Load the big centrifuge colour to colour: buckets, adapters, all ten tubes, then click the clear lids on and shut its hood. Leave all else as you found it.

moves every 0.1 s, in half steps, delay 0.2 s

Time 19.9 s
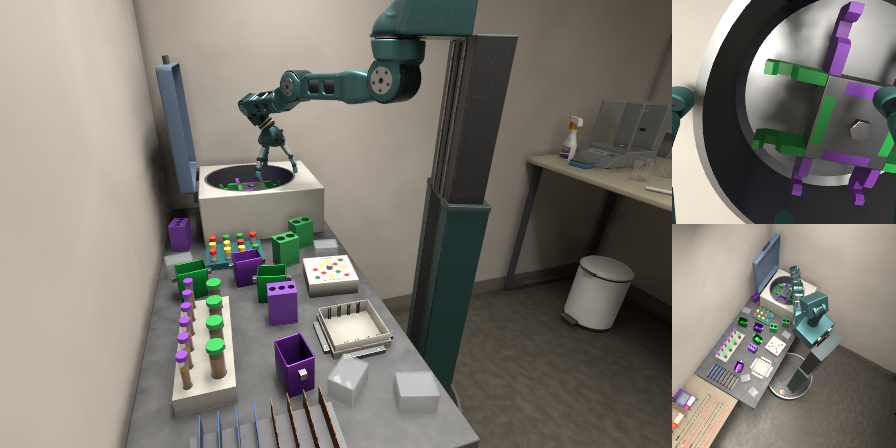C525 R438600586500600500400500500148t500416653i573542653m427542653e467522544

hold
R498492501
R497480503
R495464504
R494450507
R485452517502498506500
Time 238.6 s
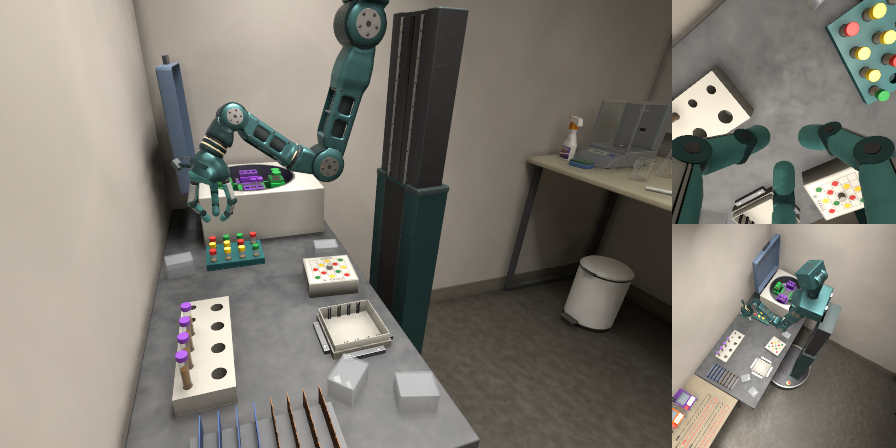C525 R422593452500600500570500572027t500478652i519511652m481511652e488566489

R492520370500482500500
R492522372500482500500
R494524376498484501500
R495532390498486501500
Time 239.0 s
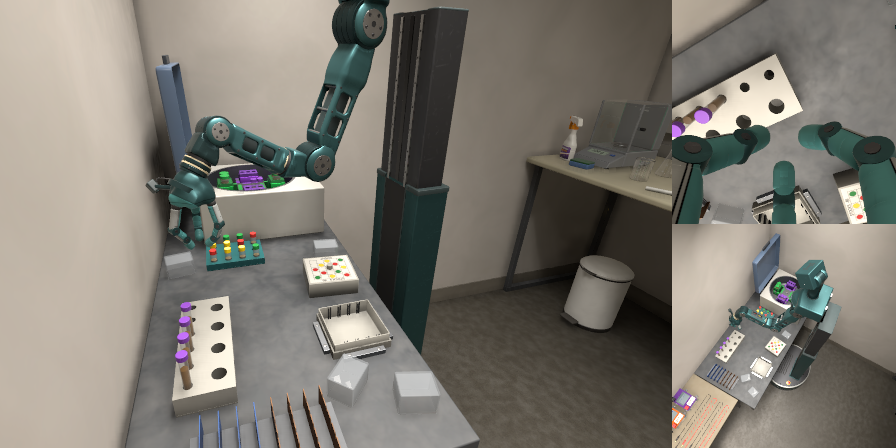C525 R421597428500600500561500579027t500478652i519511652m481511652e483563480

R493540412498488501500
R494548442498492501500
R496552467498496501500
R497546486
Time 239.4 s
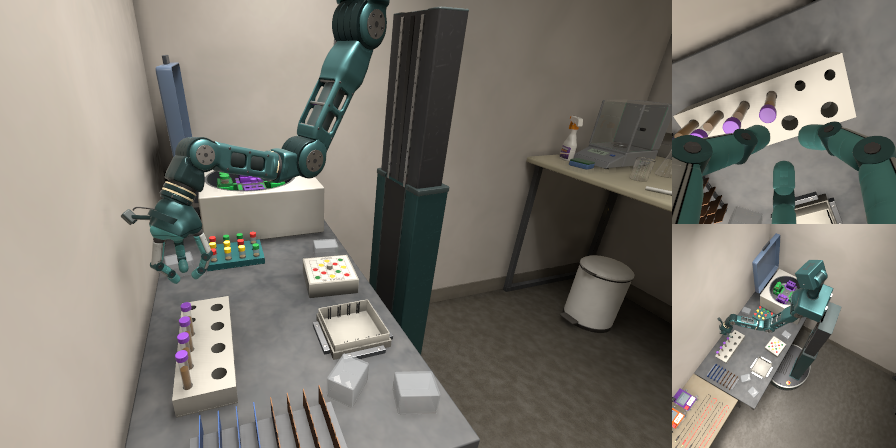C525 R420604407500600501553499585027t500478652i519511652m481511652e477557468

R497534497
R498518501
R501506502498500501500
hold
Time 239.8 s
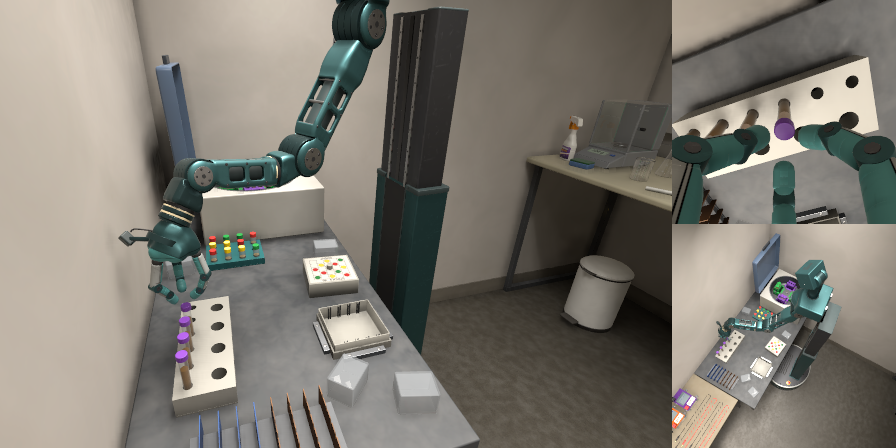C525 R420613404500600500552500585027t500478652i519511652m481511652e476555465

hold
R498508501
R498516501
R499526498
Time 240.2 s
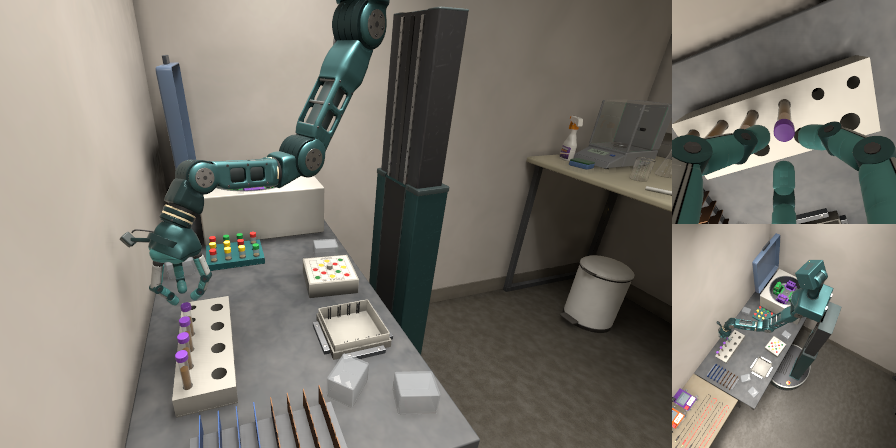C525 R420613404500600499552501585027t500478652i519511652m481511652e477556466

R499530498
R500528500
R500520500t500503500i498499500m502499500
R500512500t500505500i496498500m504498500
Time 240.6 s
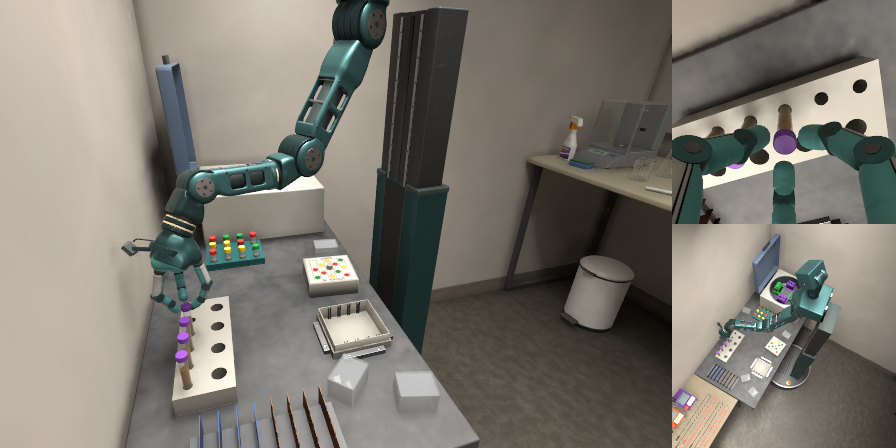C525 R420619404500600499552500585027t500478652i519511652m481511652e476555465

R500504500t500505500
Rt500505500i496498500m504498500
Rt500505500i496498500m504498500
Rt500501499i499499499m501499499
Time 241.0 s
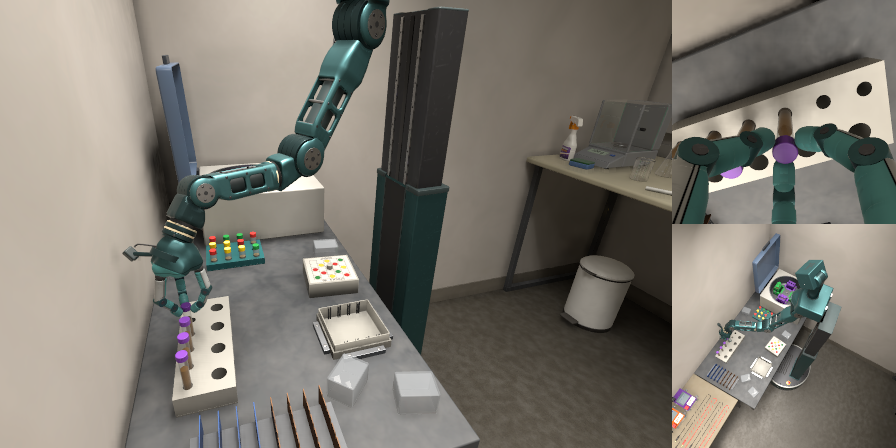C525 R420621404500600499552501585019t500483653i516509652m484509652e476555465

Rt500503498i495497497m505497497
Rt500507496i491495495m509495495
R500498500t500509496i489494494m511494494
R500488500
R500472500
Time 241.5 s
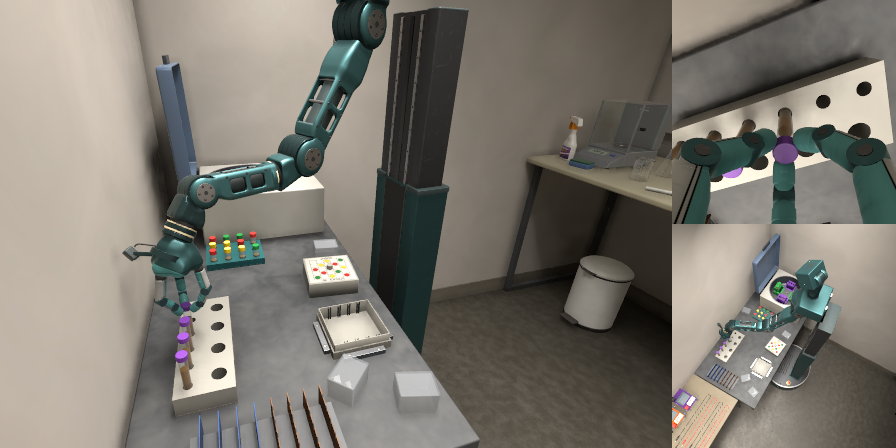C525 R420621404500600499552501585016t500484652i515509652m486508652e476555465

R500452500
R501434502
R502424510
R500424522502502499500
